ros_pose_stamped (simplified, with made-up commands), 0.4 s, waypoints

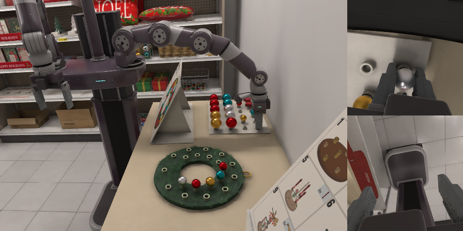R 349 -28 262, 0 0 -100, 0 -100 0, 94. L 129 745 33, 1 6 -100, 100 -8 1, 28. Base. Camera 1136 501 616, -88 -12 -46, -9 99 -8
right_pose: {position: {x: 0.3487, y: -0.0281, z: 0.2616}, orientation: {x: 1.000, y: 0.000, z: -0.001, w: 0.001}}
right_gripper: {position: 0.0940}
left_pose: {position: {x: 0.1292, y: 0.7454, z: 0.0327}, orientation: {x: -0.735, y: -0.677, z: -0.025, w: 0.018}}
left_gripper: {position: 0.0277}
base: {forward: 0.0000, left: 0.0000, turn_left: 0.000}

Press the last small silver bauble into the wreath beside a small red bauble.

right_pose: {position: {x: 0.3487, y: -0.0280, z: 0.2617}, orientation: {x: 1.000, y: 0.000, z: 0.000, w: 0.000}}
left_pose: {position: {x: 0.1326, y: 0.7429, z: 0.0552}, orientation: {x: -0.738, y: -0.674, z: -0.025, w: 0.018}}
left_gripper: {position: 0.0013}
